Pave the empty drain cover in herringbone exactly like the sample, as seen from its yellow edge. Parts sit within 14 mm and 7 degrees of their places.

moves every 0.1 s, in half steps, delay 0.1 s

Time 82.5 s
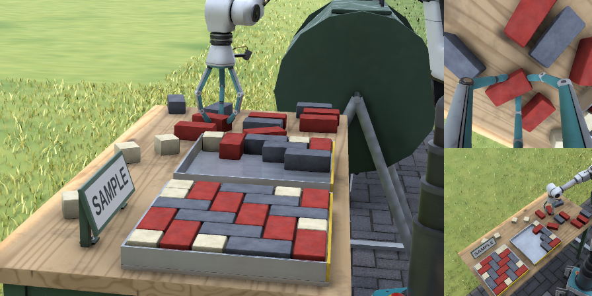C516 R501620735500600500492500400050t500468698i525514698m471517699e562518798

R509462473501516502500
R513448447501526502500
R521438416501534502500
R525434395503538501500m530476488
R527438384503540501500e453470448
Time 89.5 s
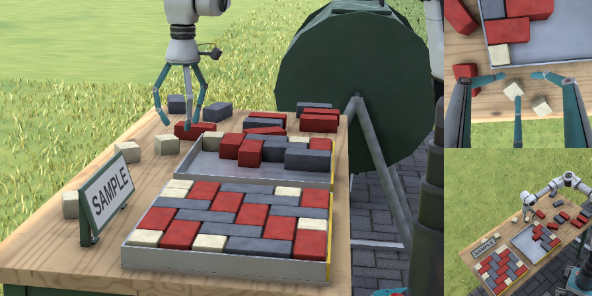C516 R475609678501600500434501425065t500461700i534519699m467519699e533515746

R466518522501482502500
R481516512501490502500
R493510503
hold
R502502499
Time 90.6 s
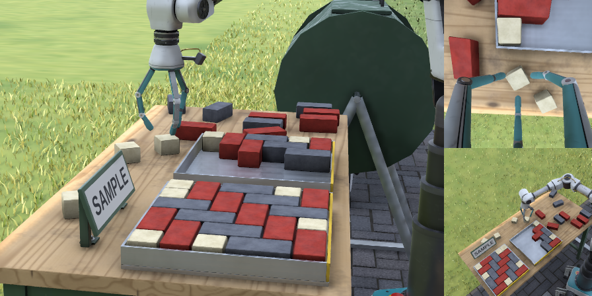C516 R468613682500600500441500419065t500461700i534519699m467519699e532519745

R503532501
R502530499
R502522499t500503500i498499501m502499501
R502512499t500508500i493496501m507496501
R502506499t500512500i490494500m510494500
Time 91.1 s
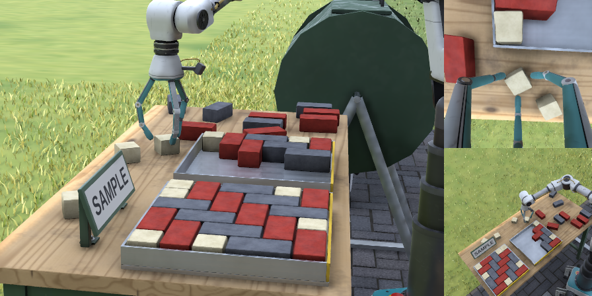C516 R468620682500600500441500419063t500463700i533519700m467519700e532522744

Rt500502499i497499499m503498499
Rt500510497i488493496m514490495
Rt500520494i476486492m526482491
Rt500526492i469483489m532479488
Rt500525493i470484490
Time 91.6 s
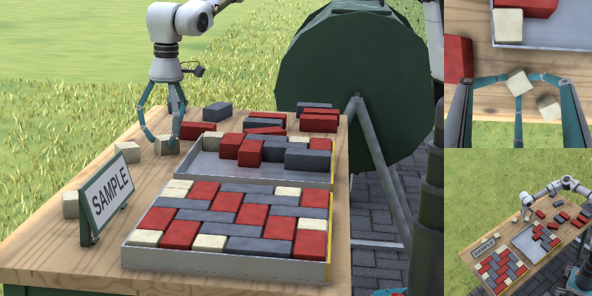C516 R468620682500600500441500419052t500468699i527515699m472518699e532522744

Ri471484490m530478488
hold
Rm530477488
R504494499
R504492499
R502488499
R501482497
R503474497i473485490m530476488
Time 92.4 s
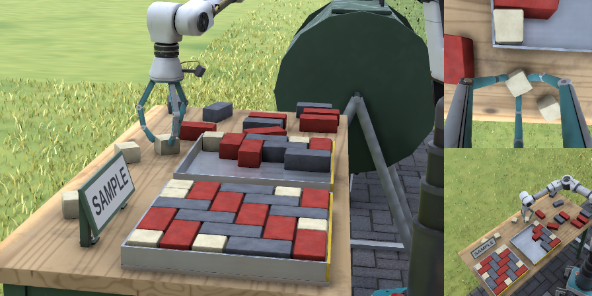C516 R468620682500600500441500419050t500468698i526515698m472518699e532521744

R507466495500502500500
R522454489500506500500
R539446478500510500500
R569438462500516500500e507456519
R591438449500518500500m530475488
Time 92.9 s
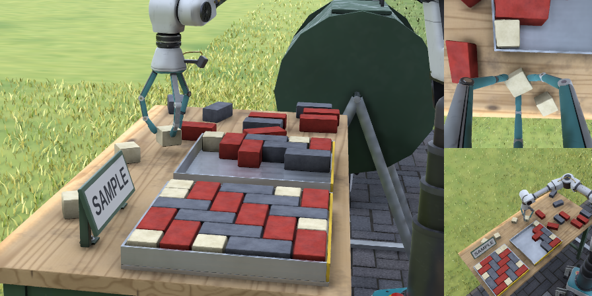C516 R471612680500600500438500421050t500468698i525515698m472518699e533516747

R609444437500520500500
R616454434500520500500
R618466434500520500500e502470495
R617476432499520498500
R620486433499520498500
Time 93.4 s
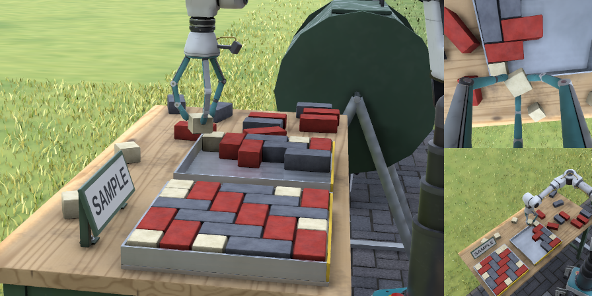C516 R494603667499600500427499431050t500468698i525515698m471517699e534508747

R617494432499520498500
R618496434499520498500e496488467
R618496434499520498500i475484491m530475488
R618496434500520500500
R618496434500520500500
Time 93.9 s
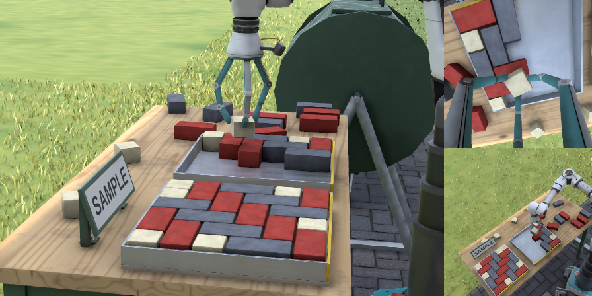C516 R519602653500600500418500443050t500468698i525515698m471517699e533505740

R617498432500520500500
R617498432499520498500e497494432
R612500436499520498500e496496431
R606502441499520498500e500496429
R588506452500518500500
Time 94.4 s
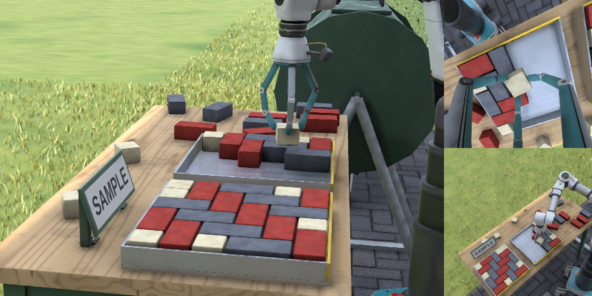C516 R543602639500600500410500456050t500468698i525515698m471517699e532504725

R569510462500516500500
R546512475i476485492m530475488
R526510485499506498500
R512506493
hold
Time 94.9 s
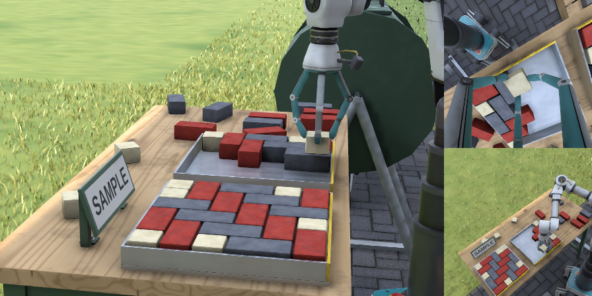C516 R554604633500600500407500464050t500467698i525515698m471517699e533505718

R502500499
hold
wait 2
R503502497503502501500
R502510495505502502500i477485493
R502524495
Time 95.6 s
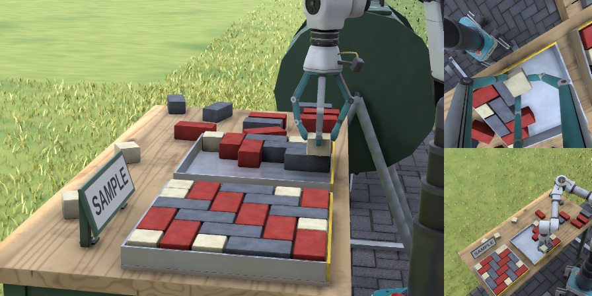C516 R555605633500600500407500464050t500467698i525515698m471517699e533506717

R503536497
R504544500
R505544502
R505536502
R507526501
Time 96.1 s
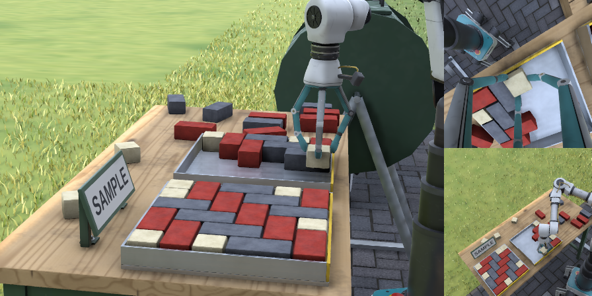C516 R555614633500600502406500465050t500467698i525515699m471517699e532511715

R506516500i478486492m530474487
R504510500t499519496i483489495m523481492
R502506499t500506499i494496499m508493498
Rt500499500i501500500m499500500e500496496
R500502496t500499500i501500500m499500500
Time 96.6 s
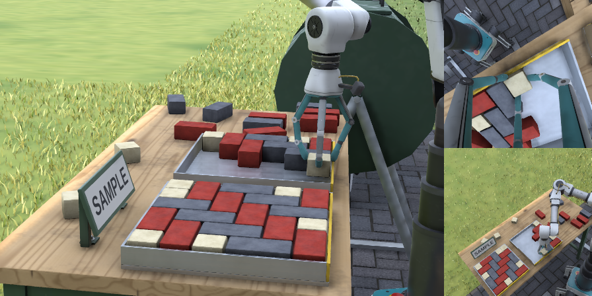C516 R555617633500600502406500465052t500467698i526515699m470517699e532512714

R501500493t500498500i501500500m499500500
R501500493501500502500t500497501i501501500m499500500
Rt500493501i506504500m496502500
Rt500491501i508505500m495503500
Rt500490501m497502500
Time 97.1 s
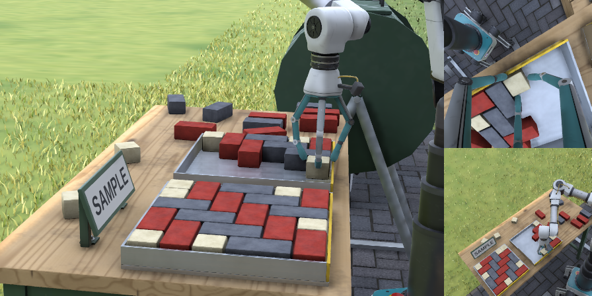C516 R555617632500600502406500465061t500463698i530518699m466519699e532512713

Rt500494501
R504498499t500501500i502501500
R504492499t500503500
R501486504500498500500t500503500
R497474519500496500500
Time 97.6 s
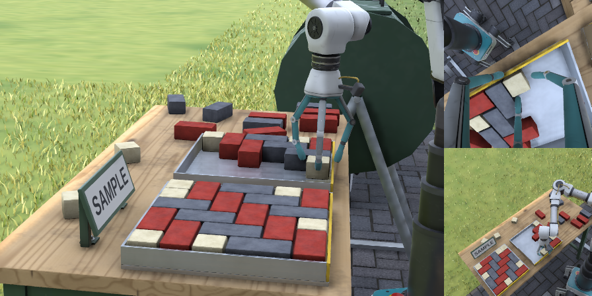C516 R555617632499600502406500465071t500458699i536521699m464521699e532512713

R490464539500492500500t500502500i498499500m502499500
R482460568500490500500t500503500i496497500m505497500e498468576
R477462593500486500500t500510498i487492498m513492497e500466603
R472470612500486500500t500503500i497498500m503498500e505470621
R470478620500484500500t500498501i504502501m496502501
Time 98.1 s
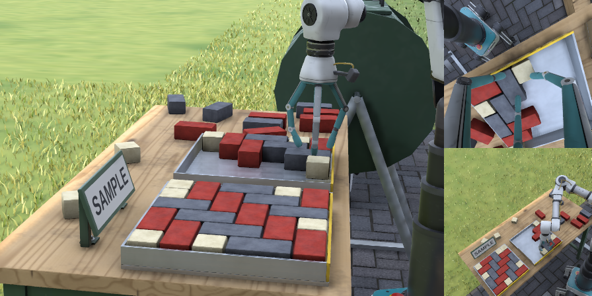C516 R552610644499600502409500458052t500465698i527516698m473516698e532506730

R469488622500486500500
R470494620500486500500
R471498621502486499500i501501500
R471498621502484499500e541494630
R471498621502484499500
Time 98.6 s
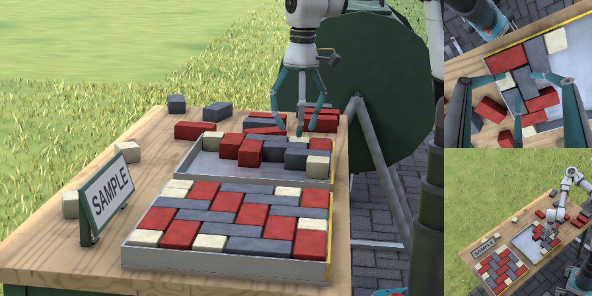C516 R545608671499600501414500449065t500461700i534519700m467519700e537505759

R471498621500484500500
R473498621500486500500
R473498623500486500500
R475498622502486499500e577512613
R475498622503486501500e583514607
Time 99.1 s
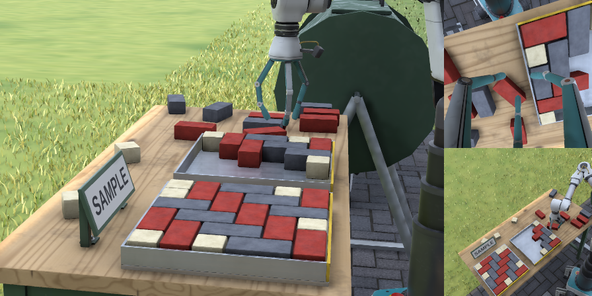C516 R538608697500600500420500439065t500461700i534520700m467519700e552506785

R475498622503486501500e590512602
R475500622500484500500
R475498622500484500500
R476496619500484500500e600546585
R479500616502486499500
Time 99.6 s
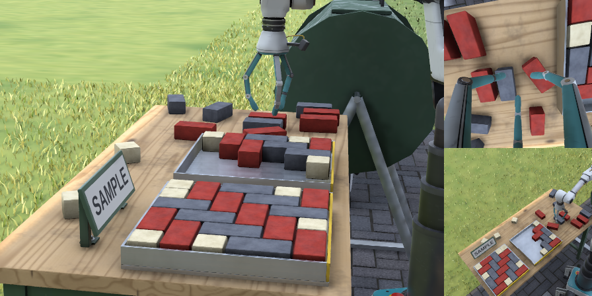C516 R532608723500600499428499431065t500461700i534520700m467519700e572512806

R481504609502486499500
R483512593503486501500
R488518572503488501500
R494520545503492501500
R496518523
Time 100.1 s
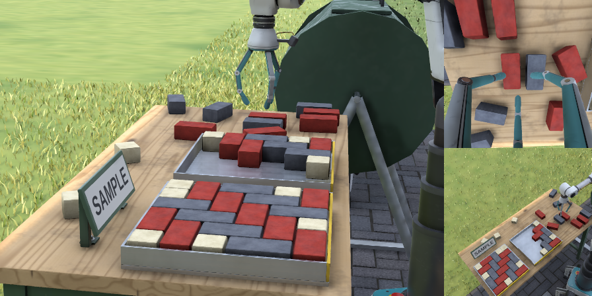C516 R528610744500600500435500424065t500461700i534520700m467519700e585518814

R498510507500498500500
R500506500
hold
hold
hold
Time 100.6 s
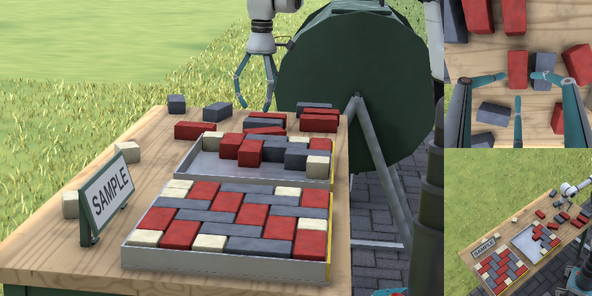C516 R528613746500600500436500423065t500461700i534520700m467519700e585519814

R504504500
R505514502
R505526502
R503534501
R502530499501498502500
R502524499t500503500i498499500m503499500
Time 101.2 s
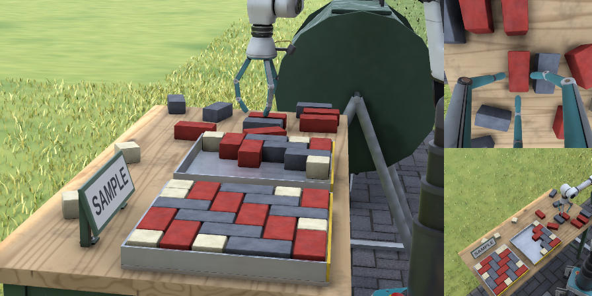C516 R528618747500600500436500423065t500461700i534520700m467519700e585520814

R502514499t500509500i493496500m508496500
R502508499500500500500t500512500i490494500m510494500
Rt500502499i496497499m503498499
Rt500508497i486491496m512493496
Rt500518494i474483491m524486491
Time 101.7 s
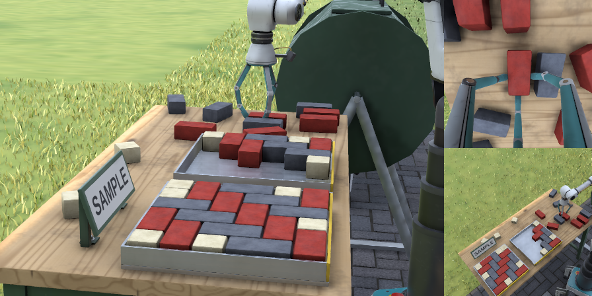C516 R528621747500600500437500423055t500468699i531519700m472517700e584520814

Rt500523493i468480489m530483489
hold
R503496497
Ri471478490
hold
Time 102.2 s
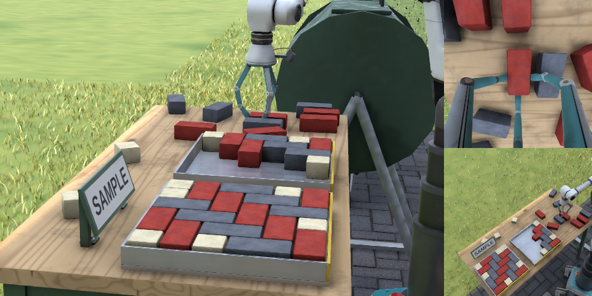C516 R528621747500600500437500423050t500470698i529519699m474515698e584520814

R501494497
R501490497m527486491
R501486497
R503482497
R504474499t500522494i470478489m525486491
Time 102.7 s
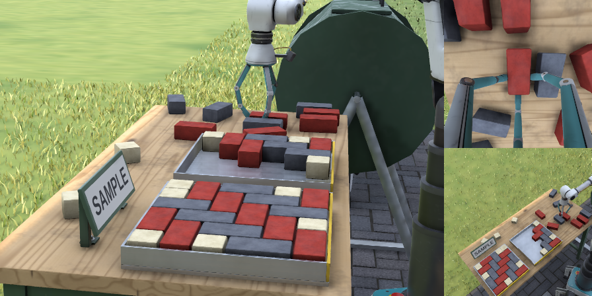C516 R528620747500600500437500423049t500469698i530518699m477514698e585520814

R504468499
R502454495500498500500i470477488m520488493
R502444488500494500500
R502436467499482498500t500523494i471476489m519489494
R503436443501468497500
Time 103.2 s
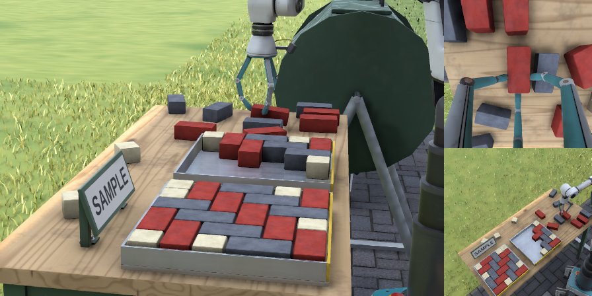C516 R528612746499600500438500421047t500469698i529518699m479512697e586519814

R501444411501458497500i471475489
R501454388501454497500
R502466374499452498500
R505476371499450498500i471474488
R505484371499450498500
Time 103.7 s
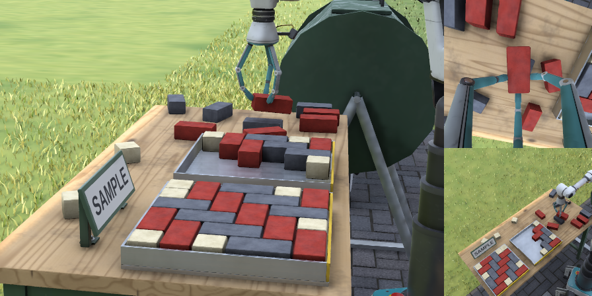C516 R528603726501600500465501406047t500469698i530518699m479513697e568512803

R504490369499452498500e409474411
R502494370499452498500e412476404
R502496370499452498500i471474488m517489495e418476397
R504496369499452498500
R504496369500452500500
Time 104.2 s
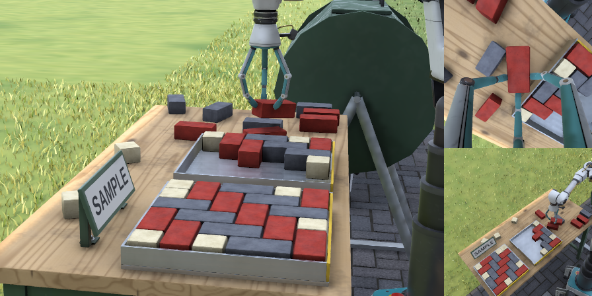C516 R528602699502600501501501400047t500469698i530517699m479512697e548507781

R502494370500450500500
R505494371500450500500t501524493i470474487m516490495
R503494372499452498500e449496383
R503494372499452498500e461496380
R504496369500452500500t501524493m514490495
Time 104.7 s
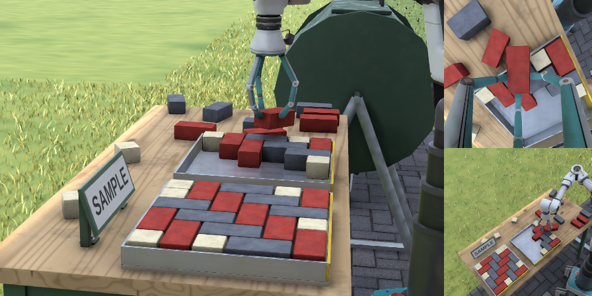C516 R528602671502600502536501407047t500469698i531517699m479512697e536506755

R505498371500452500500
R504498376500452500500t501523493i470473487m514490496
R502498385502452499500
R503502404502454499500t501524493m513491496e493510406
R505508425500460500500
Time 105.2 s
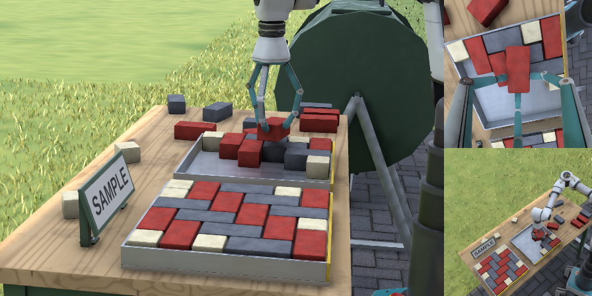C516 R528603645501600503567501425047t500468698i530516699m479512697e532508730

R505510453500472500500
R503510475501484502500t501524493i470472486m512492496
R502506488501492502500
Rt501524494
Rt501523494i472473487m511492497
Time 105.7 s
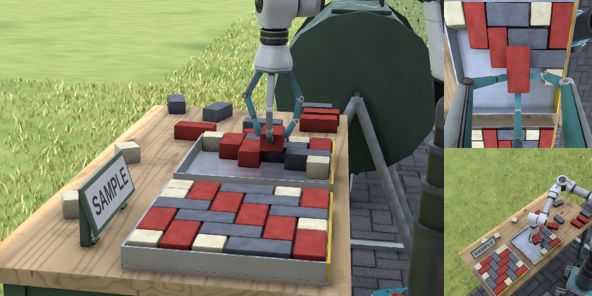C516 R529605637501600503578502438047t500468698i530516699m479512697e531510723

hold
Rt501524493i471472487
Rt501524493m510492497
Rt501523494
hold
R503496497503502501500t501523494m510493498
R502498493504502500500t501524494
R503504490506504500500t501524494
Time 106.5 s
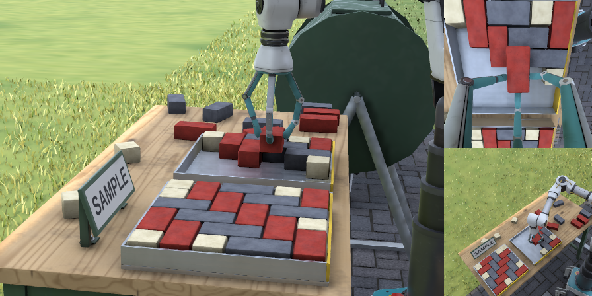C516 R529606637500600503578502438048t500468698i530516699m478512698e532510723

R502512488t501523494m510493497
R503524492t501523494
R501536497t501524494
R502542499t501524494
R503544501t501523494
